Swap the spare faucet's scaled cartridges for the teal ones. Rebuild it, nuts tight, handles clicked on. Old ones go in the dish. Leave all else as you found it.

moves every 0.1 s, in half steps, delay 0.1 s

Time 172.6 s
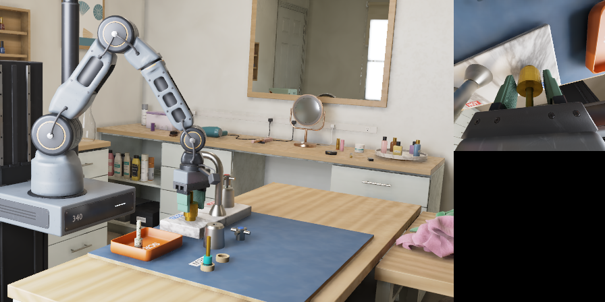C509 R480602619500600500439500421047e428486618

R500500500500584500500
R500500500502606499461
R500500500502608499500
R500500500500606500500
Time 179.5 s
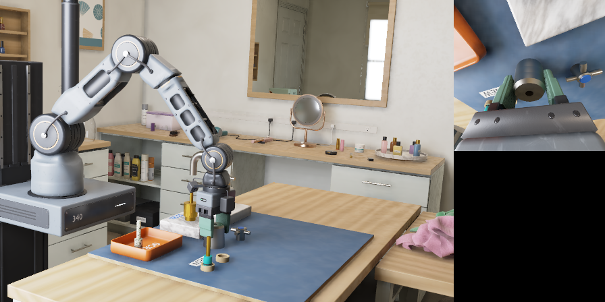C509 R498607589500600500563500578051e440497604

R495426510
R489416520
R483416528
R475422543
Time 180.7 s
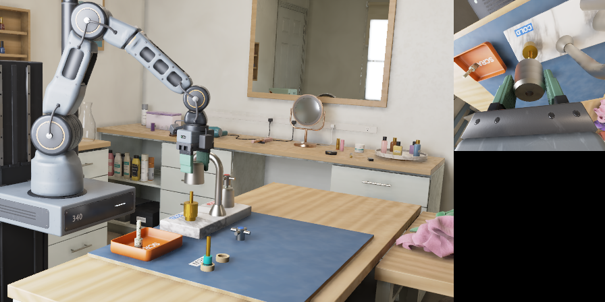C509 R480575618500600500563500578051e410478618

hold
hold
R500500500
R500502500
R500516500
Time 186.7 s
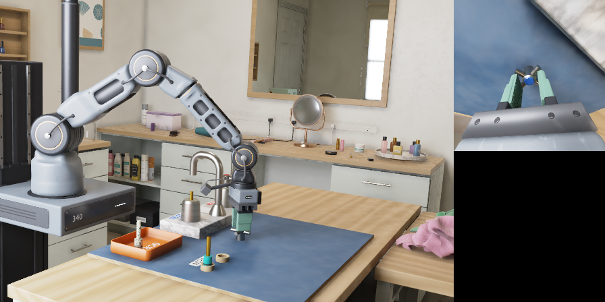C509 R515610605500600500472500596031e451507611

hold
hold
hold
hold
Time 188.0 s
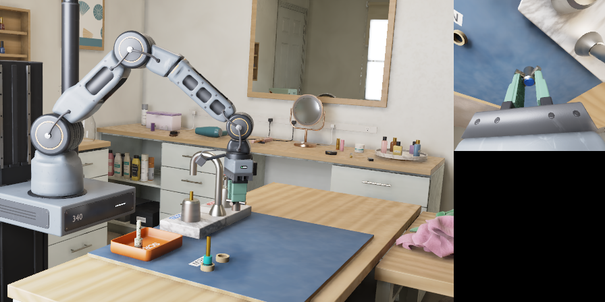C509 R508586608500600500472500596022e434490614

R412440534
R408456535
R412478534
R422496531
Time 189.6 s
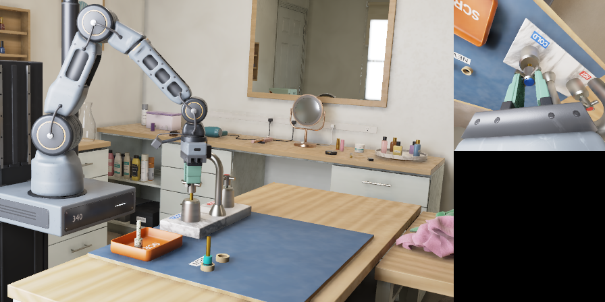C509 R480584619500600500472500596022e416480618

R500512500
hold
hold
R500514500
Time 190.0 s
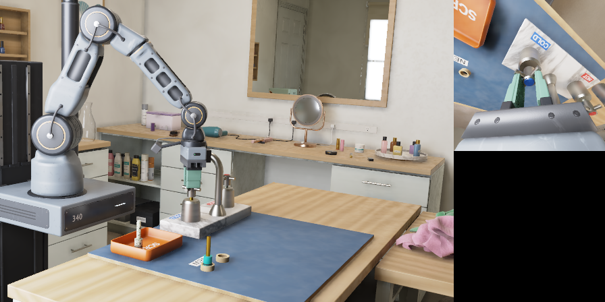C509 R480586619500600500472500596022e417480618

R500526500
R500534500
R500538500
R500540500
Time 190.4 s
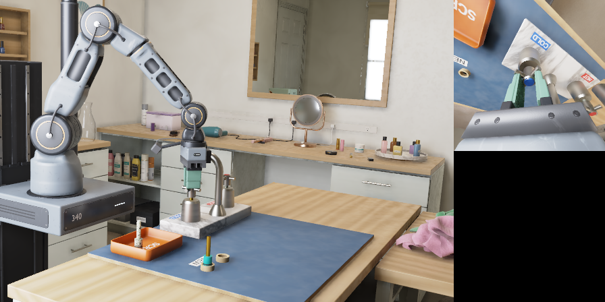C509 R480586619500600500472500596022e418480618

hold
R500530500
R500520500
R500512500
R500504500
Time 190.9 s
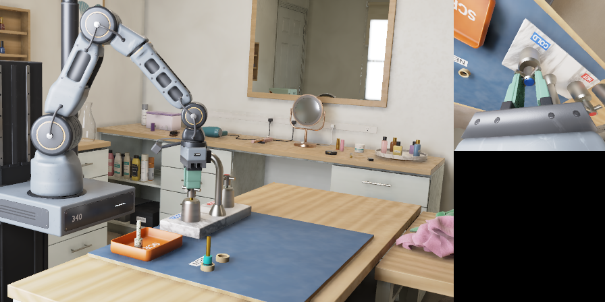C509 R480586619500600500472500596022e417480618

R500498500
R500496500
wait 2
R500496500500500500510
R500496500500500500509
hold
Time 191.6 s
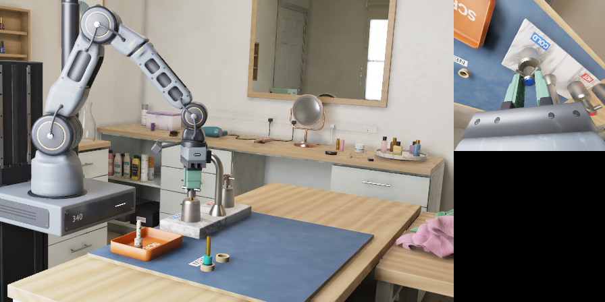C509 R480586619500600500472500596022e417480618

hold
hold
hold
hold
hold
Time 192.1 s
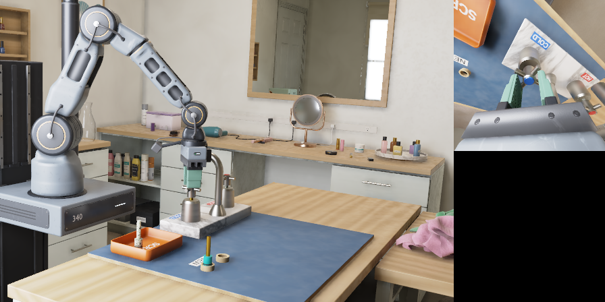C509 R480585619500600500472500596031e416480618

R499486498500504500500
R500470500500510500500
R500460500499520498500
R501456502500530500500
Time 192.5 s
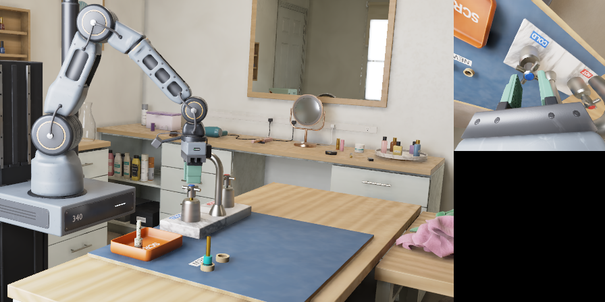C509 R480580619500600500480500598031e413479618

R504456505500536500500
R504456507500538500540
R507456508500538500540
R508458512500536500540
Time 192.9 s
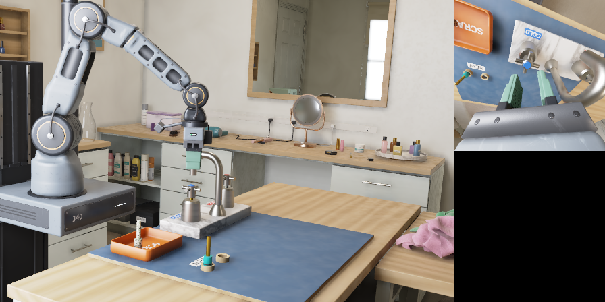C509 R481570620500600500508500600034e408477619

R509462516500536500537
R510464520500536500500
R514466525500536500500
R517470528500536500500
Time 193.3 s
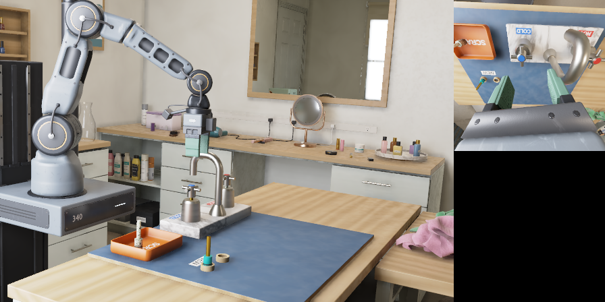C509 R483562624500600500534500594070e407477619

R518476532500536500500
R519482536502538499500
R521488538502536499500
R521492538500536500500
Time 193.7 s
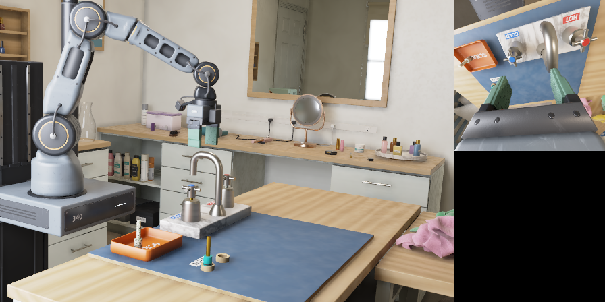C509 R487558632500600500559500581071e409478621

R522496539500536500500
R522498539502536499500
R522498539502538499500
R520498540500536500500
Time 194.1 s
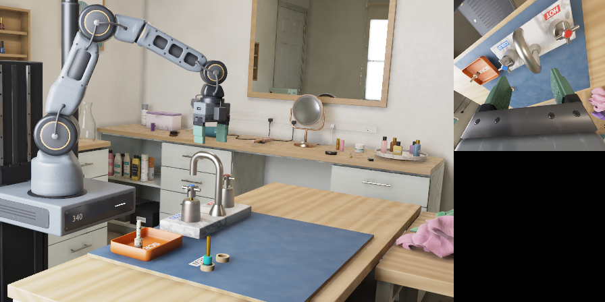C509 R492557641500600500579500562071e414479624

R519500538500536500500
R521502538500536500500
R522506539502536499500
R522508539502536499500
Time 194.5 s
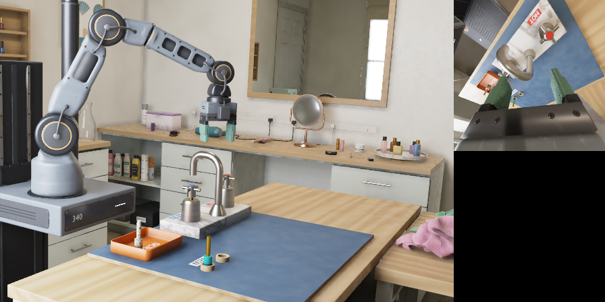C509 R496557649500600500592500538071e419482627

R519512536500536500500
R518520534500538500500
R517526530499536498500
R515530529501536498500
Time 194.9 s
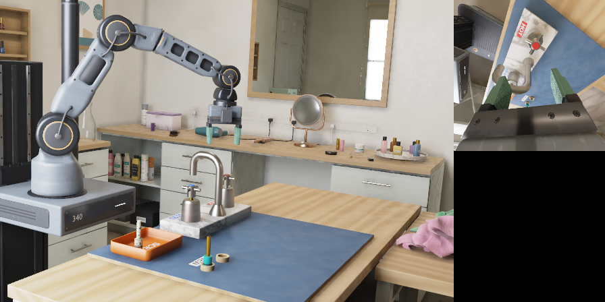C509 R500561657500600500599500511071e425485631

R513534523502536499500
R509538518500536500500
R508542514500536500500
R506544513500538500500
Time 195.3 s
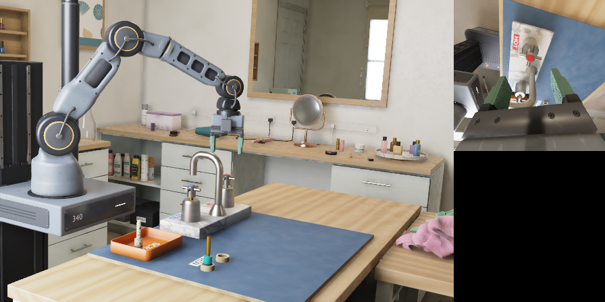C509 R503570661500600500599500484071e430489634

R504544507502538499500
R504542505502536499500
R501538502500532500500
R501534502500526500500
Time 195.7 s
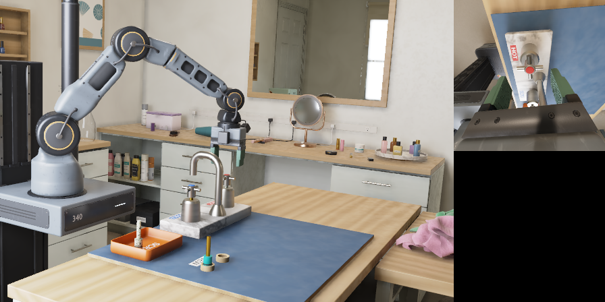C509 R503579663500600500591500458071e433491635

R500520500500516500500
hold
hold
hold
hold
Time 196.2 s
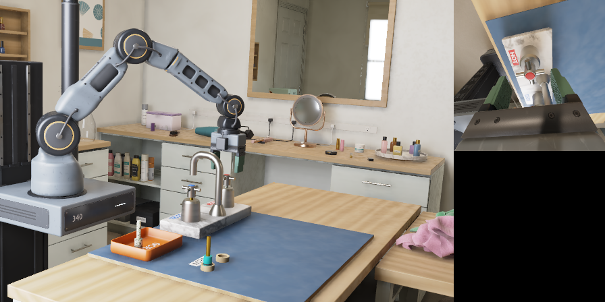C509 R503581663500600500587500452071e434492636

hold
hold
R500500500
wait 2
R499520498
R501538498
R501546498
R500542500500500500460
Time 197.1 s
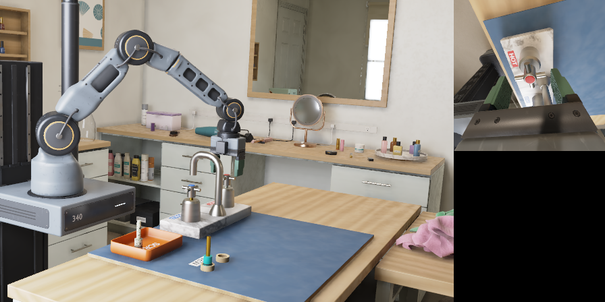C509 R504587662500600500587500452071e436494636

R498526501499500498460
R500510500499500498460
R500500500
R500500500500500500460
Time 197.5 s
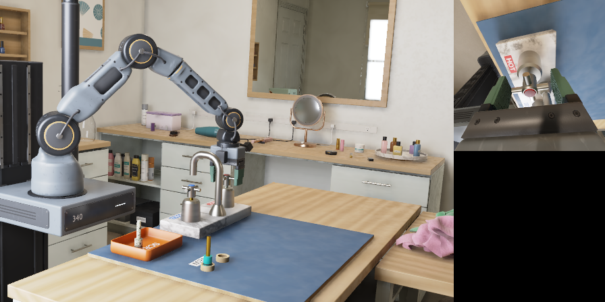C509 R504591662500600500587500451064e438496637

R500500500500500500460
R498500501500500500490
R498500501501500502490
R498500501501500502490
hold
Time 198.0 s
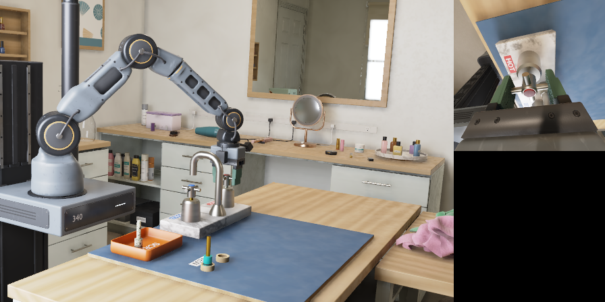C509 R504591662500600500587500451055e438496637

hold
R498492501
R498484501
R498472501
R500458500
R501444498
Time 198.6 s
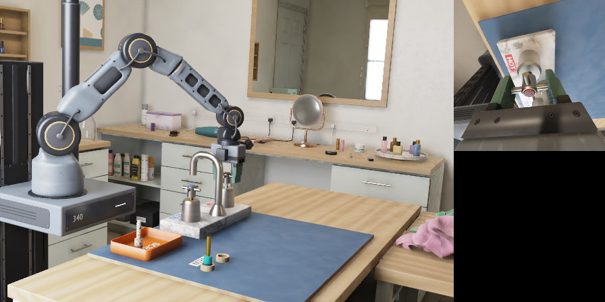C509 R503587662500600500587500452055e436494636

R509440495500500500500
R522452489
R537482483
R552528477
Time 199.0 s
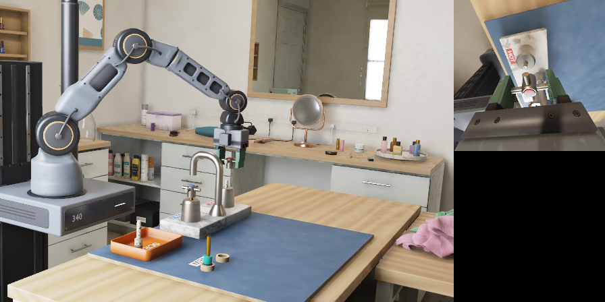C509 R508578660500600500588500452055e436493635

R561562472
R563580471
R563584471
R563586471
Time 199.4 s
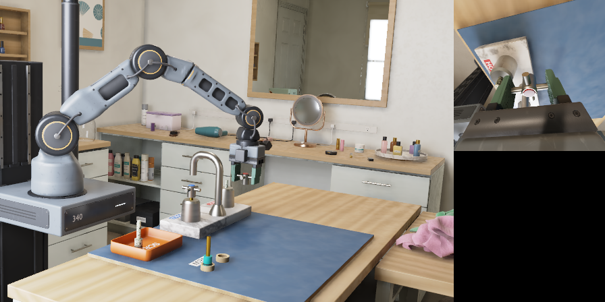C509 R521593655499600500588501452055e448506634

R560586470
R550584477
R537578483
R521562492
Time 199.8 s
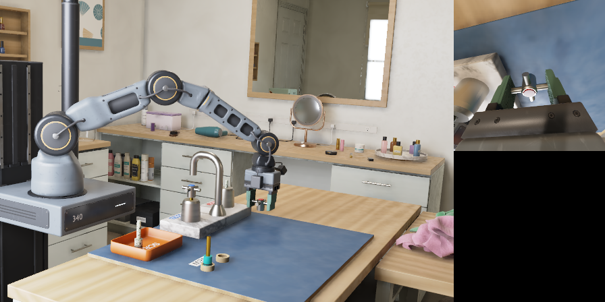C509 R532611649499600500587501452055e459523633

R507540496499500498517
R500518500
hold
hold
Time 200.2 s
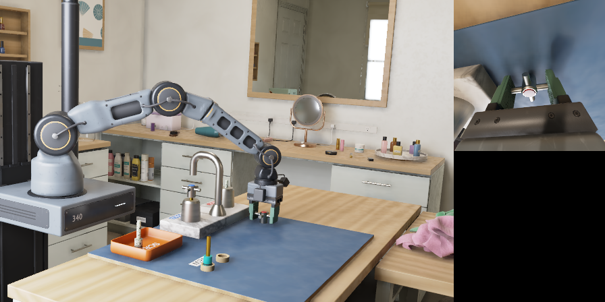C509 R533616649500600500587500452063e460527633

hold
hold
hold
hold
R499480498
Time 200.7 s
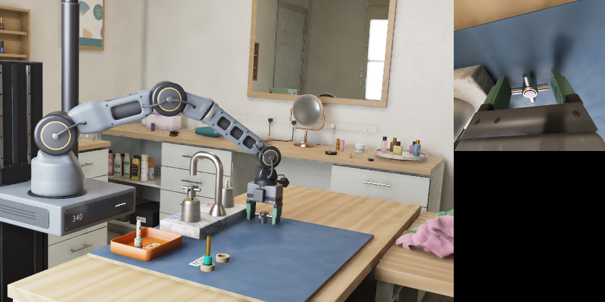C509 R533616649500600500587500452072e460527633

R500456500
R498430501500506500500
R493414504500514500496
R478408511500522500500
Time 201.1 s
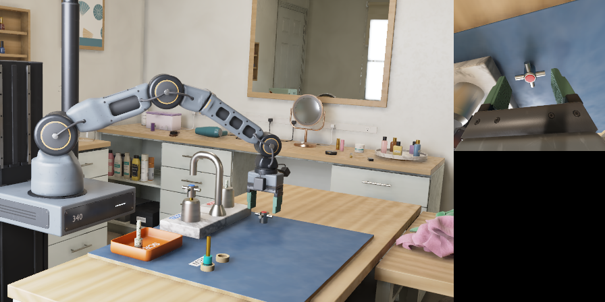C509 R532602649500600500585500447072e457519633

R458412519500528500500
R436426529500530500500
R419442538501530502500
R410460541501530502500
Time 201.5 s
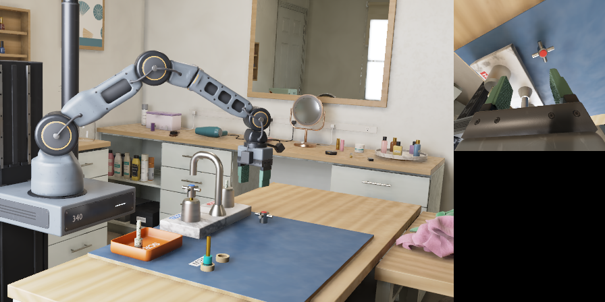C509 R520586655500600500572500430068e445502634

R412476540500530500500
R430508533500526500500
R454538522501522502500
R478562511
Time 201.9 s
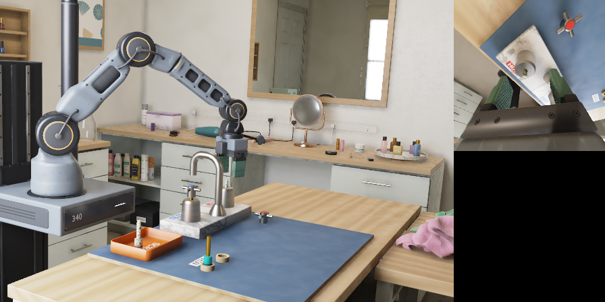C509 R504587662500600500556500417068e437494636

R492570502500504500500
R500562500
R500548500500500500460
R500526500500500500460
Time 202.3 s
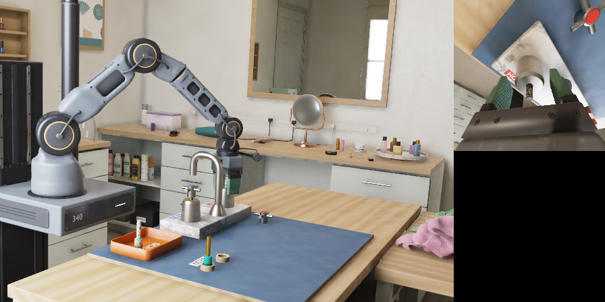C509 R504600662500600500555500416068e441499638

R500510500500500500460
hold
hold
R499500498500500500460
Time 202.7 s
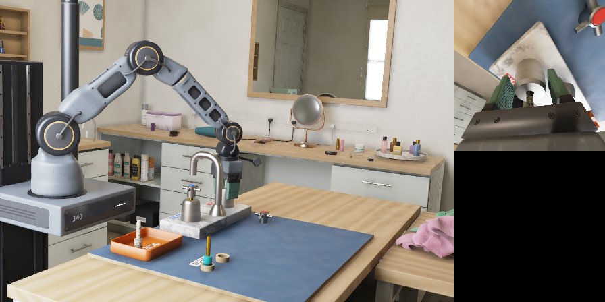C509 R504602662500600500555500416052e442500639

R499500498500500500460
R500500500500500500490
R500500500500500500490
R500500500500500500490
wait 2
R500480500
R500460500
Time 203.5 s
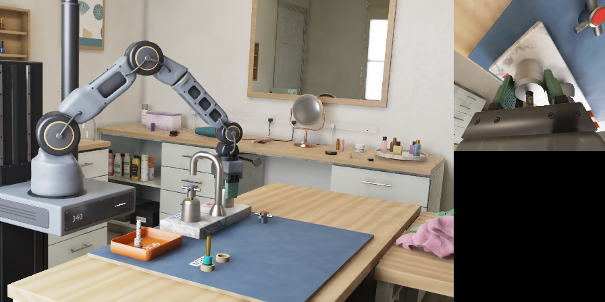C509 R504601662500600500555500416051e441499638

R500434500
R500418500
R500410500
R501410498
